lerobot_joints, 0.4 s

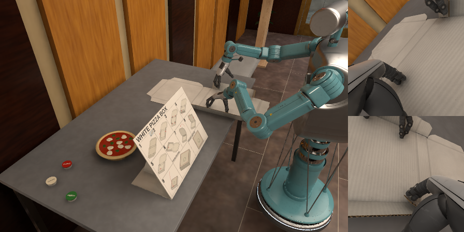R joints 71 18 -48 65 56 -90 -21, 594 -160 60, -22 -30 -93, 55 74 -37, 96, tips 15 -13 123, 22 106 124, 4 107 125. L joints 53 26 -57 101 23 -76 46, 553 93 15, 3 -1 -100, -98 21 -3, 96, tips 16 11 122, 21 -105 124, 4 -107 125. Torso joints 258. Base. Camera 206 1326 885, 37 -72 -59, -89 -45 -2
{"right_j1.pos": 70.6, "right_j2.pos": 17.8, "right_j3.pos": -47.7, "right_j4.pos": 64.8, "right_j5.pos": 55.7, "right_j6.pos": -89.7, "right_j7.pos": -21.4, "right_grip.pos": 100, "right_thumb_x.pos": 14.8, "right_thumb_y.pos": -12.5, "right_thumb_z.pos": 122.9, "right_index_x.pos": 21.5, "right_index_y.pos": 106.0, "right_index_z.pos": 124.1, "right_middle_x.pos": 4.0, "right_middle_y.pos": 107.1, "right_middle_z.pos": 125.2, "left_j1.pos": 52.6, "left_j2.pos": 26.1, "left_j3.pos": -56.8, "left_j4.pos": 101.0, "left_j5.pos": 22.8, "left_j6.pos": -75.6, "left_j7.pos": 45.9, "left_grip.pos": 100, "left_thumb_x.pos": 15.7, "left_thumb_y.pos": 11.1, "left_thumb_z.pos": 122.3, "left_index_x.pos": 21.0, "left_index_y.pos": -105.0, "left_index_z.pos": 124.5, "left_middle_x.pos": 4.1, "left_middle_y.pos": -107.4, "left_middle_z.pos": 125.1, "t1.pos": 258.4, "forward.pos": 0.0, "left.pos": 0.0, "turn_left.pos": 0.0}

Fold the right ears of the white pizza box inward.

{"right_j1.pos": 70.7, "right_j2.pos": 20.0, "right_j3.pos": -49.0, "right_j4.pos": 65.2, "right_j5.pos": 58.5, "right_j6.pos": -88.8, "right_j7.pos": -23.9, "right_grip.pos": 100, "right_thumb_x.pos": 14.8, "right_thumb_y.pos": -12.6, "right_thumb_z.pos": 123.1, "right_index_x.pos": 21.6, "right_index_y.pos": 105.9, "right_index_z.pos": 124.4, "right_middle_x.pos": 4.1, "right_middle_y.pos": 106.0, "right_middle_z.pos": 124.9, "left_j1.pos": 52.3, "left_j2.pos": 25.9, "left_j3.pos": -57.1, "left_j4.pos": 99.8, "left_j5.pos": 23.4, "left_j6.pos": -75.3, "left_j7.pos": 45.5, "left_grip.pos": 91, "left_thumb_x.pos": 16.0, "left_thumb_y.pos": 6.6, "left_thumb_z.pos": 123.3, "left_index_x.pos": 20.4, "left_index_y.pos": -105.4, "left_index_z.pos": 124.0, "left_middle_x.pos": 4.2, "left_middle_y.pos": -102.9, "left_middle_z.pos": 126.2, "t1.pos": 258.1, "forward.pos": 0.1, "left.pos": 0.1, "turn_left.pos": 0.0}
